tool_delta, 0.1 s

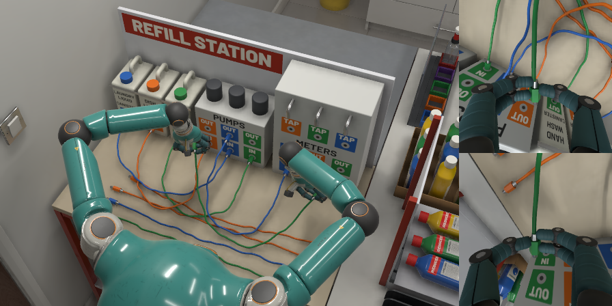R 220 1496 1050, 37 93 -2, -67 28 69, 7, tips 0 -14 130, 12 9 131, -12 11 132. L -165 1451 1218, 15 97 20, -99 15 -1, 7, tips 0 13 129, 12 -10 130, -12 -13 131. Base. Camera 1623, -3 77 64, 100 3 0

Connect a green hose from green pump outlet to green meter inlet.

R490496536502497481493t500521484i500482488m500480487 L517442508506502518493t500475478i500522485m500525483
